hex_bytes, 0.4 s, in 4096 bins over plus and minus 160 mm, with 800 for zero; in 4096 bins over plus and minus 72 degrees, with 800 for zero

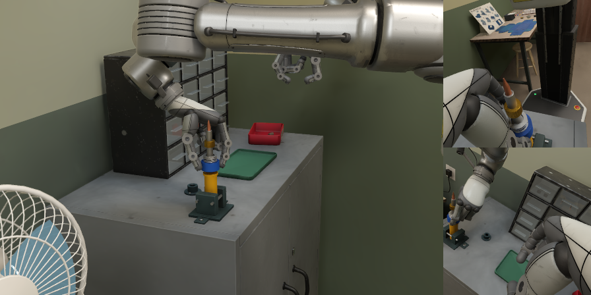R 170 226 1218, -5 97 -23, -97 0 23, 16, tips 16 28 122, 18 74 124, 7 47 80, -11 43 71. L -32 354 1035, 10 93 -36, -97 1 -25, 18, tips 15 -27 134, 16 -75 135, 7 -47 71, -11 -45 63. Base. Camera 1364, -1 30 95, 100 2 0

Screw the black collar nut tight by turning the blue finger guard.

7FC7FE7FF800800800D7F8008008008008008008008008008008008007FD7ED8005D07FAD2EF998008008008008008008017F37DC7FF7EE7DF800800800
